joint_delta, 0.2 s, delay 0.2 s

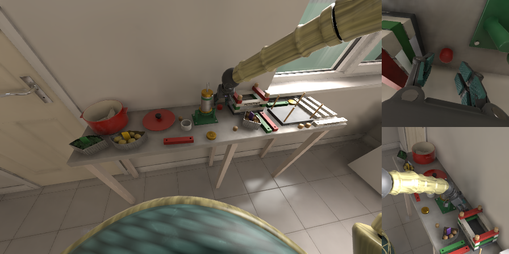R joints 136 12 33 105 -82 -30 70, 826 -23 67, 49 9 -87, -17 98 0, 59. Torso joints 488. Camera 130 17 519, 69 15 -71, 21 -98 0

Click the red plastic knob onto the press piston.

R492494493496492509507494
